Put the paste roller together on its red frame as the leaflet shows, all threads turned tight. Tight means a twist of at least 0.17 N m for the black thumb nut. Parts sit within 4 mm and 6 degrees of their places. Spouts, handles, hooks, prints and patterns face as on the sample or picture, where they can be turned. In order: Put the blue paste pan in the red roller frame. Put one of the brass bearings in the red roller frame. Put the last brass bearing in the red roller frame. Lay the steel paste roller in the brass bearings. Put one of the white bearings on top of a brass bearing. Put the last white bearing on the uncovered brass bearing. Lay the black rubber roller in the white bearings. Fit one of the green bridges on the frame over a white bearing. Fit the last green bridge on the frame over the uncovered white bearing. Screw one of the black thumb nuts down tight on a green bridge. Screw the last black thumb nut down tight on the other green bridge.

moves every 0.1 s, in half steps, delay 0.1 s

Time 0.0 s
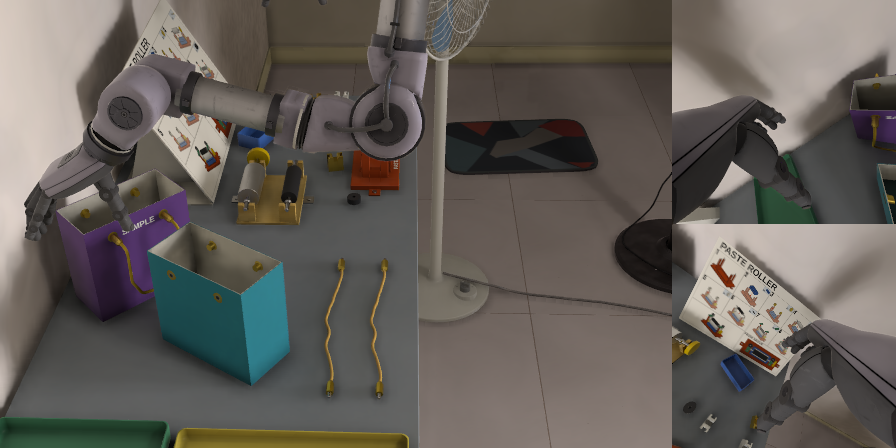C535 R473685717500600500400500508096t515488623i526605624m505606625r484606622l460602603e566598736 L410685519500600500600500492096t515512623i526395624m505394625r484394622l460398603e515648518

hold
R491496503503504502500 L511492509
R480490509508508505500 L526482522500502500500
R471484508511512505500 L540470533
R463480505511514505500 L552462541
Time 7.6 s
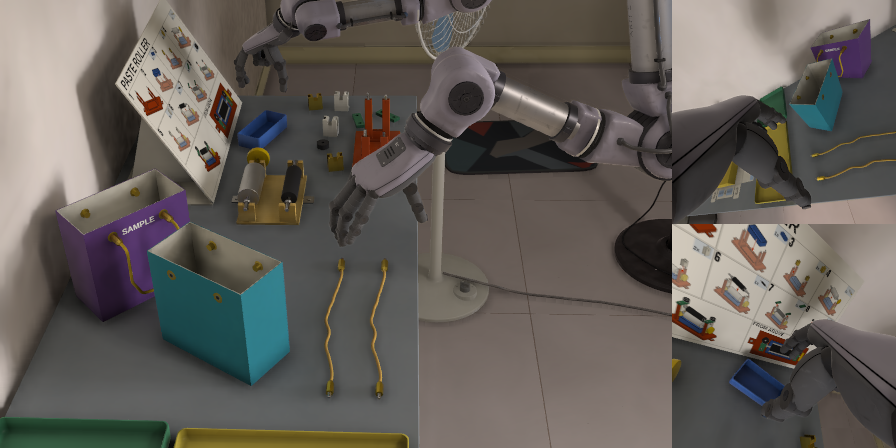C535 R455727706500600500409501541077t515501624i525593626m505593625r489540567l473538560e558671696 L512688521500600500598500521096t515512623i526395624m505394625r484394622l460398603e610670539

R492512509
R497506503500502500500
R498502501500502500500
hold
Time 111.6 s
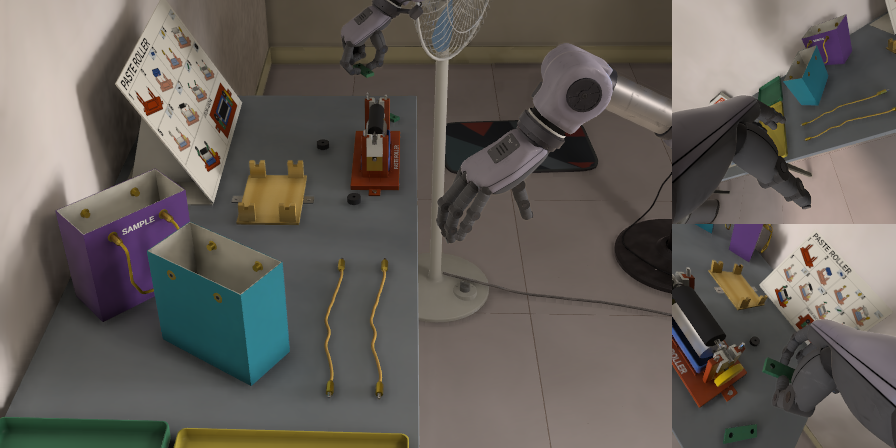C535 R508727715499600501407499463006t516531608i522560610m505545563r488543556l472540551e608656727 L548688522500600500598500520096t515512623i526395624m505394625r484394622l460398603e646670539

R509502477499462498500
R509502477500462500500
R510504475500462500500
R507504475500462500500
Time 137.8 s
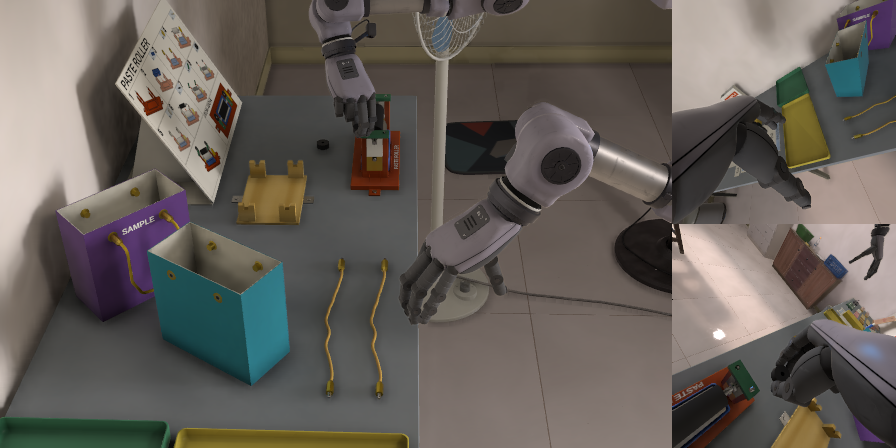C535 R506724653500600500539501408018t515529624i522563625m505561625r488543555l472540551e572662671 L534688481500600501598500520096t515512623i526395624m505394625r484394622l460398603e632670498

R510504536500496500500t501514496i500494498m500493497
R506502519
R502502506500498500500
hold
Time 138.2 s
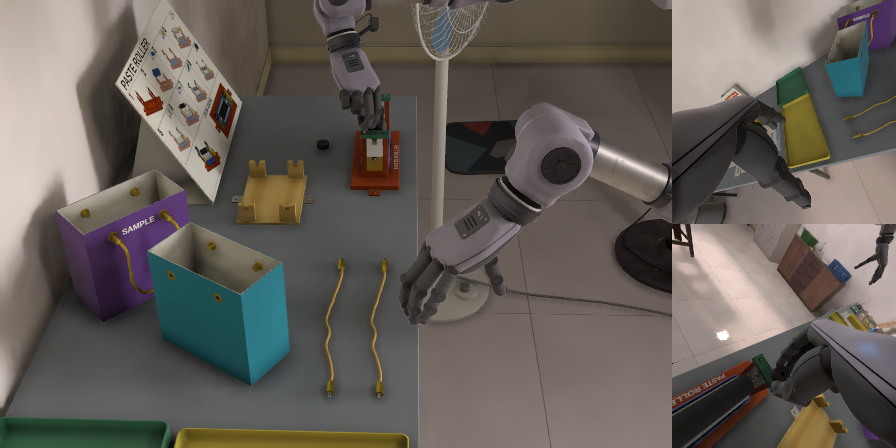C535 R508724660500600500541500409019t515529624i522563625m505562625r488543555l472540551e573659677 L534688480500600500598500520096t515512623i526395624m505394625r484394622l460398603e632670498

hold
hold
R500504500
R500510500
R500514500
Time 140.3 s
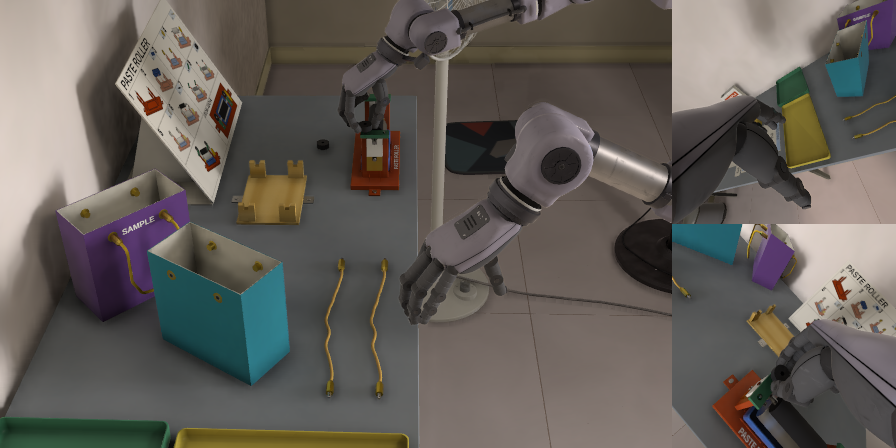C535 R508727660501600500401501486018t515529624i522563625m505562625r488543555l472540551e609660678 L534688480500600500598500521096t515512623i526395624m505394625r484394622l460398603e632670498

R500500500501608502500
R500500500503606500500
R499502498503608500500
R499502498502608499500
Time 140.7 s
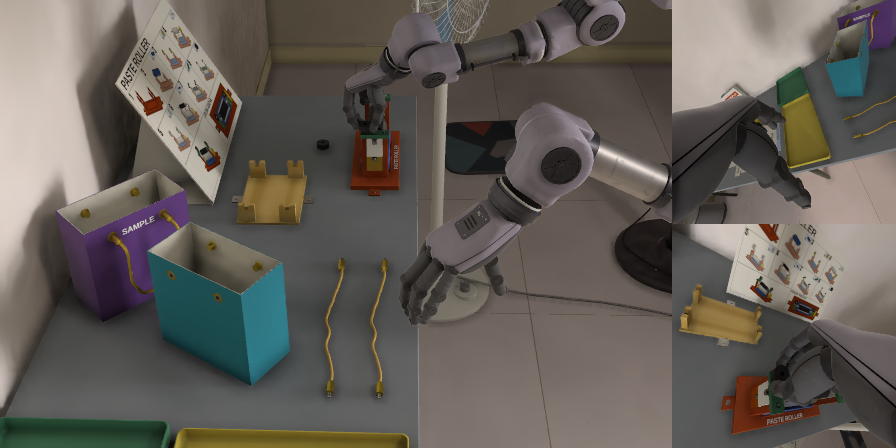C535 R508727660500600499421501562018t515529624i522563625m505561625r488543555l472540551e610670654 L534688480500600500598500521096t515512623i526395624m505394625r484394622l460398603e632670498

R500500500502606499500
R500500500502608499500
R498502501502608499500
R498500501502604499500
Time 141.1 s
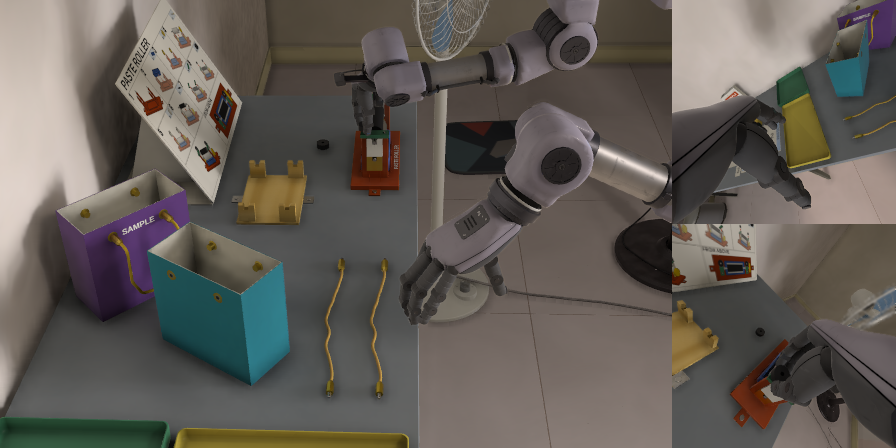C535 R508727660499600499490501599018t515529624i522563625m505561625r488543555l472540551e595675639 L534688480500600500598500521096t515512623i526395624m505394625r484394622l460398603e632670498

R500500500502592499500
R498500501500574497500
R498500501500546497500
hold
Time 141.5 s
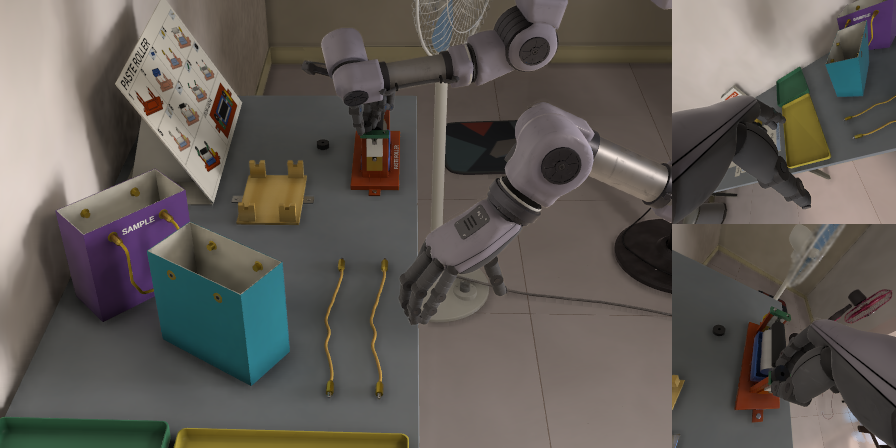C535 R508727660500600500550500587018t514529624i522563625m505561625r488543555l472540551e578673636 L534688480500600500598500520096t515512623i526395624m505394625r484394622l460398603e632670498

hold
hold
Rt502511497i500495498m500494497
R500500500500498500500t500501500i500499500m500499500
R500500500500496500500t500499500i500501500m500501500
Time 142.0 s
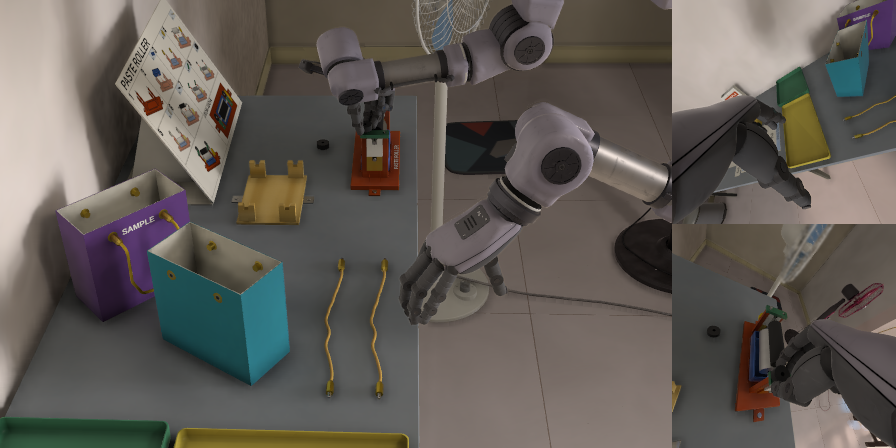C535 R508727660500600500552500585019t515528624i522563625m505561625r488543555l472540551e576673636 L534688480500600500598500520096t515512623i526395624m505394625r484394622l460398603e632670498

R498500501500492500500
R497500500500488500500t500500499i500501500m500501500
R499500498500478500500i500501500m500501500
R500502500500446500500t500496500i500505500m500504500
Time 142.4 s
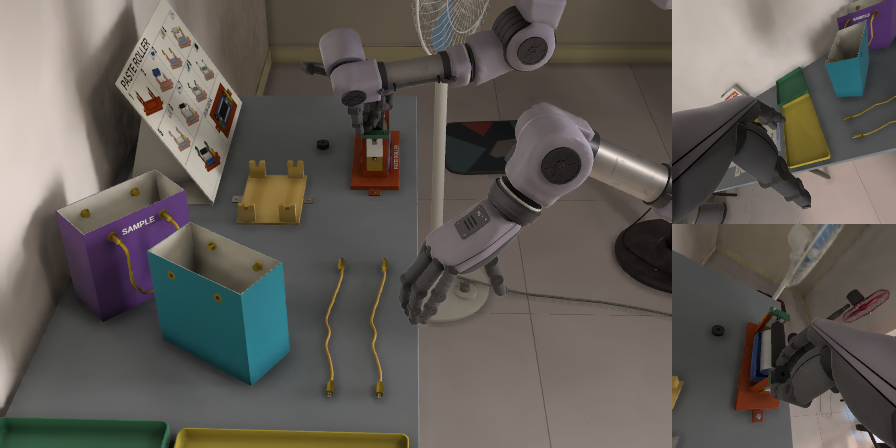C535 R508727660500600500546500589023t514526624i522565625m505563626r488543555l472540551e577673636 L534688480500600500598500520096t515512623i526395624m505394625r484394622l460398603e632670498

R500502500498412501500m500508499r500498504l500498504
R502500499500398500500t501497500m500508499r500499505l500499504
R502500499501394502500t501500500m500503500r500499505l500499505
R500500500500394503500r500499505l500499504
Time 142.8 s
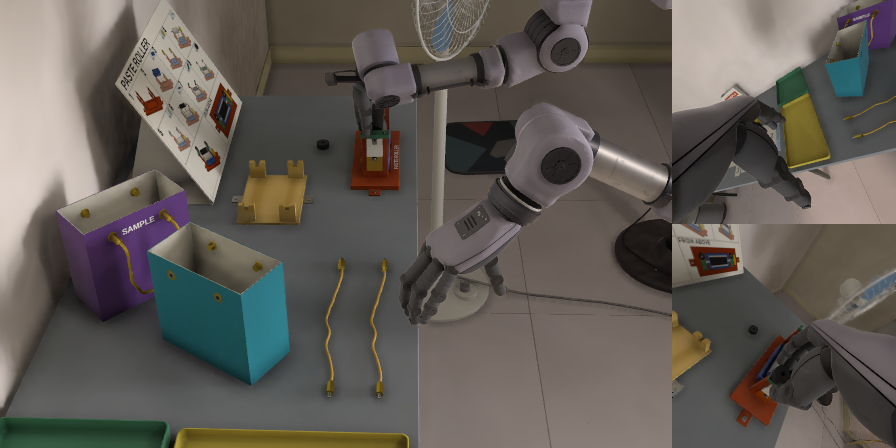C535 R508727660501600500483500598032t515523624i522569625m505571625r488542559l473539555e591675637 L534688480500600500598500520096t515512623i526395624m505394625r484394622l460398603e632670498

R501500502498394501500r500499505l500499504
R501500502498396501500m500499500r500499504
R502500499498394501500
R502498499498396501500r500499501
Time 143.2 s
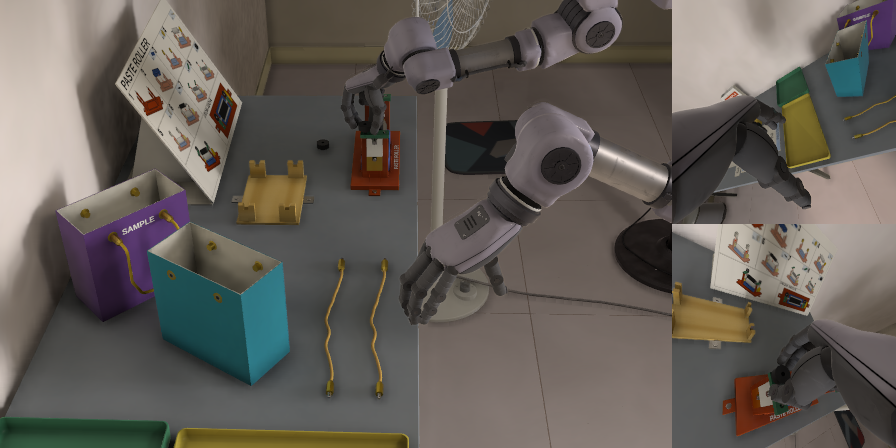C535 R508727660501600500418501557031t515524624i522569625m505570625r489541565l473538559e608672650 L534688480500600500598500520096t515512623i526395624m505394625r484394622l460398603e632670498

R501498502498394501500
R501500502498394501500
R501500502497394500500
R500498500497392500500
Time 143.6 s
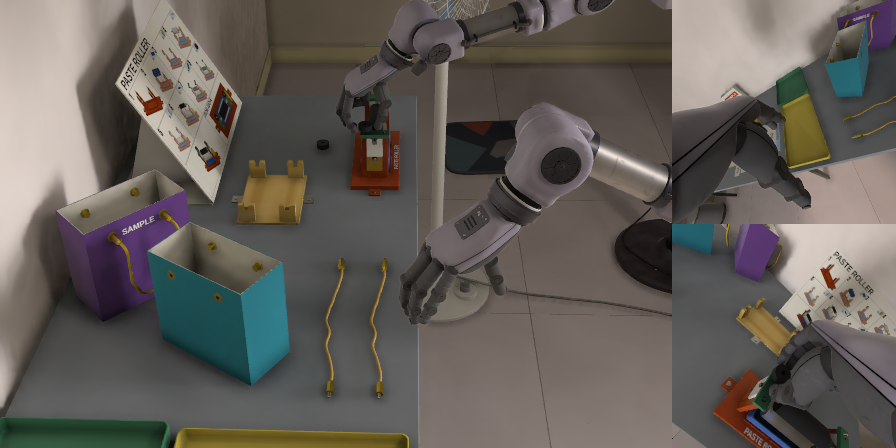C535 R509728660500600501402501481031t515524624i522569625m505570625r489540566l473538559e611663672 L534688480500600500598500520096t515512623i526395624m505394625r484394622l460398603e632670498

R498498501497394500500
R498498501496394498500
R498498501497396497500
R500496500499396498500
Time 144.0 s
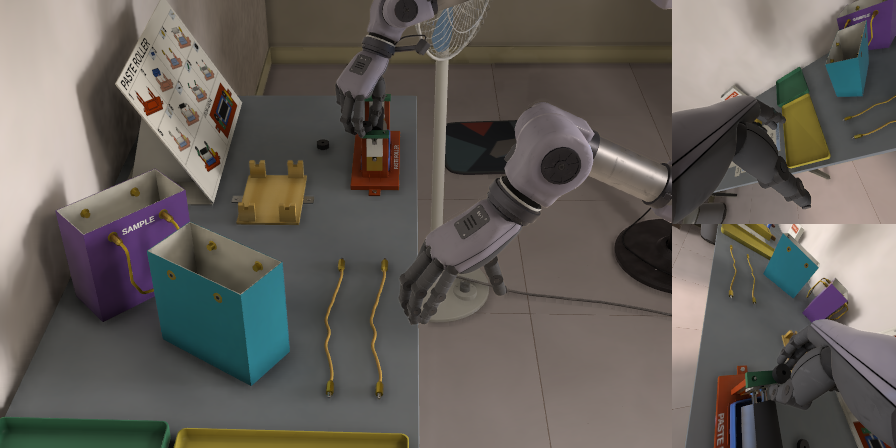C535 R508728660500600501445501416031t515524624i522569625m505570625r489540566l473538559e598653689 L534688481500600500598500520096t515512623i526395624m505394625r484394622l460398603e632670498

R500496500497396497500
R500498500497394497500
R499498498497396497500
R499498498500410497500
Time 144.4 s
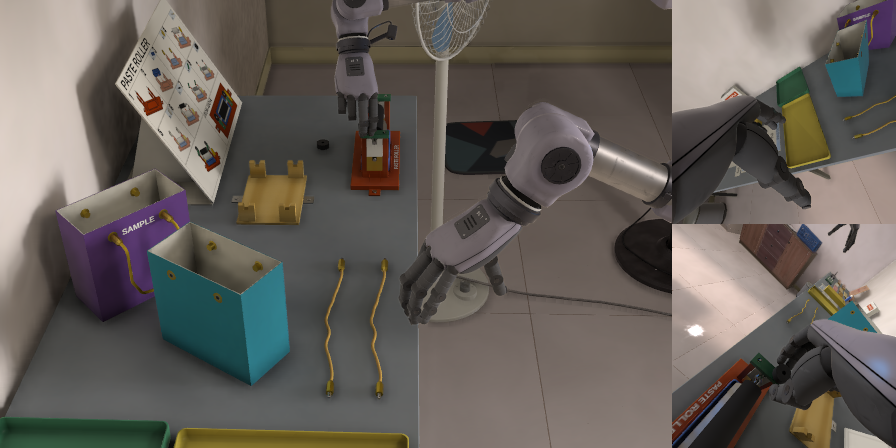C535 R508727660499600500520500402031t515524624i522569625m505570625r489540566l473538559e580657682 L534688480500600500598500521096t515512623i526395624m505394625r484394622l460398603e632670498

R499498498500426497500
R502498499500458497500
hold
hold
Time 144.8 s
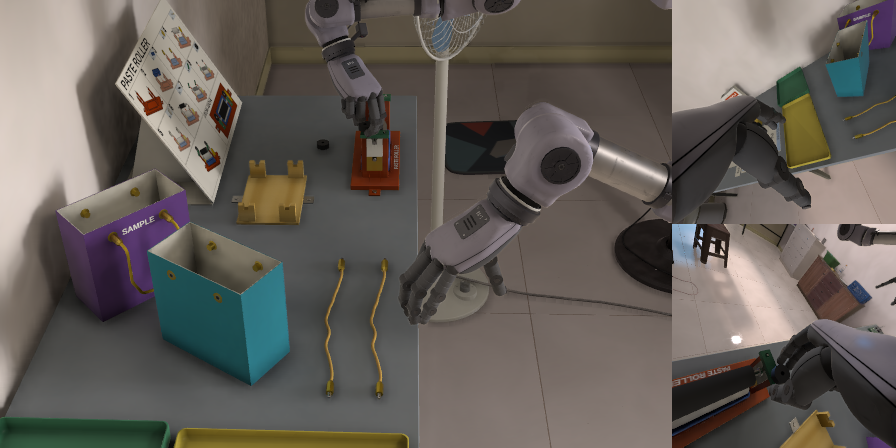C535 R508727660499600499560500420031t515524624i522569625m505570625r489540566l473538559e568661670 L534688480500600500598500520096t515512623i526395624m505394625r484394622l460398603e632670498

hold
R498500501502502499500t500501500i500499500m500498500
R498500501502504499500t500504500i500496500m500495500
R500500500500506500500t500504500m500495500
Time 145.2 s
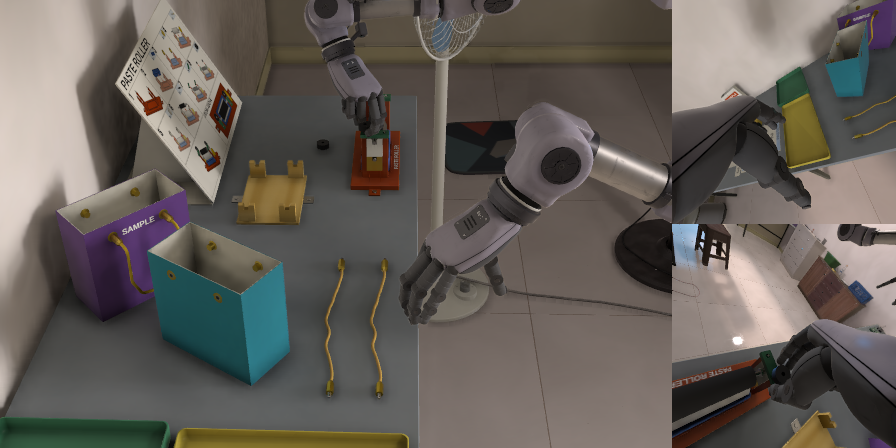C535 R508727660500600500560500420030t515524624i522569625m505569625r489540566l473538559e568661670 L534688480500600500598500520096t515512623i526395624m505394625r484394622l460398603e632670498

R500500500500506500500t500504500i500496500m500495500
R500500500500510500500t500504500i500496500m500495500
R500500500500522500500t500499500i500496500m500499500
R500500500500556500500t500504499i500498499m500498499
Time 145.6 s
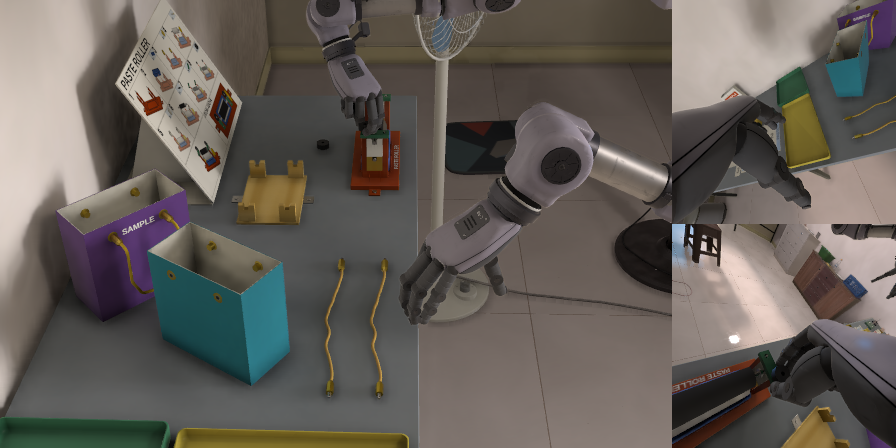C535 R508727660500600500553500415021t515527624i522565625m505563626r489540566l473538559e569661671 L534688480500600500598500520096t515512623i526395624m505394625r484394622l460398603e632670498

R500500500500588500500t501513496i500495498m500495497r500500498l500500498
R501500502500600500500t502520494i499492497m500491496r500500497
R500500500501604502500t502520494i499491497m500490496r500500497l500500498
R500500500500608503500i499490497r500500497l500500498
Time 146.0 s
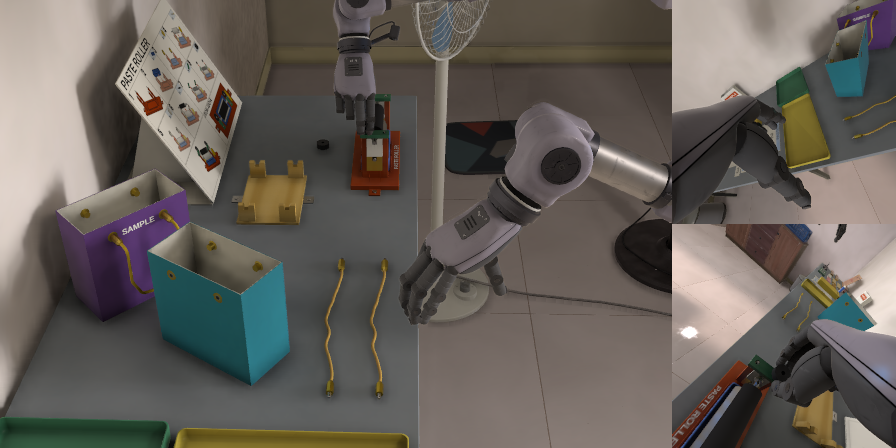C535 R508727660501600501492501400019t515530624i522564625m505563625r489540563l473538557e581657683 L534688480500600500598500520096t515512623i526395624m505394625r484394622l460398603e632670498

R500500500500604503500r500500497l500500498
R500500500500604503500r500500497l500500498
R499500498500604503500r500501497l500500498
R499500498500606503500
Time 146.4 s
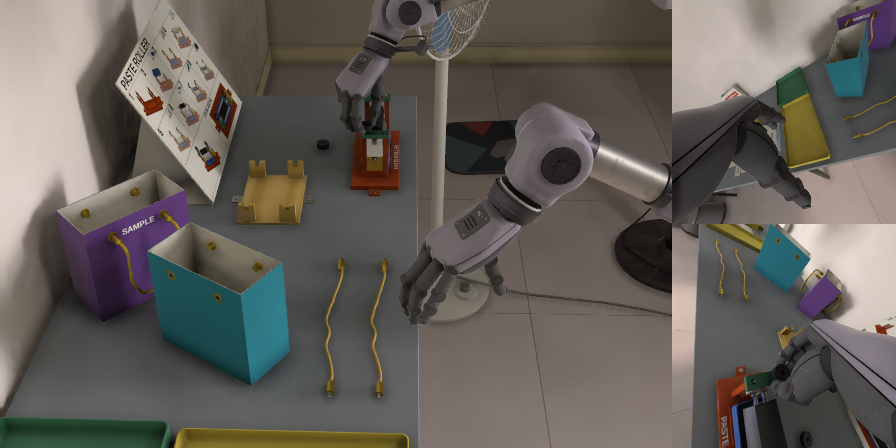C535 R508727660502600501423502436018t515530624i522564625m505562625r489540560l473538555e599654688 L534688480500600500598500520096t515512623i526395624m505394625r484394622l460398603e632670498

R499500498501606502500r500501498l500501498
R499500498503606503500
R499500498503608503500i499490497r500501498l500501498
R497500500503604500500
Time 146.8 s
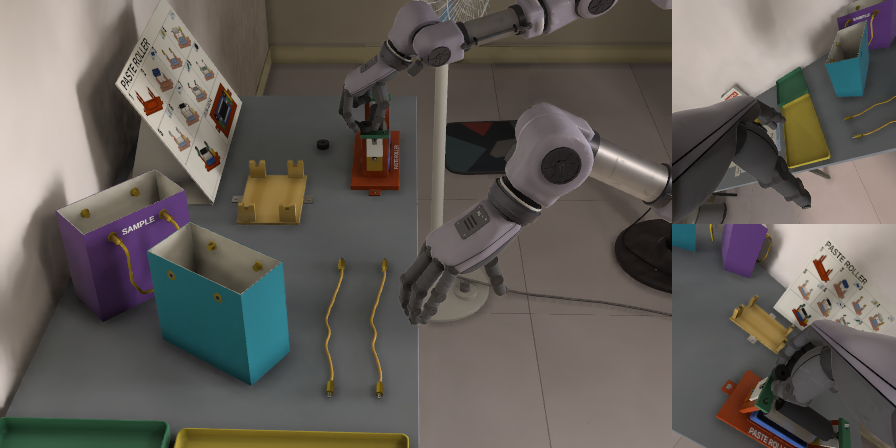C535 R508727660501600499400501510018t515530624i522564625m505562625r488541557l473539553e611664670 L534688480500600500598500520096t515512623i526395624m505394625r484394622l460398603e632670498

R497500500503606500500
R497500500503608500500r500501499l500501499
R497500500503606500500
R496500501503606500500
